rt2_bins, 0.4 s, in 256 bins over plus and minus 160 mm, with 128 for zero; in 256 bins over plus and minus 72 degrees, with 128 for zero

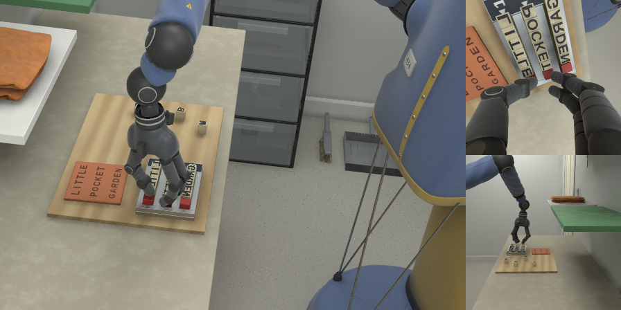R 753 108 73, -11 4 -99, -77 62 11, 22, tips 0 -23 176, 15 22 178, -15 21 178. Base. Camera 954 1358 1148, -22 -77 -61, -97 21 9

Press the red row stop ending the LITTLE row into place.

0 128 128 121 128 128 128 216 128 127 129 128 128 128 128 128 128 128 128 128
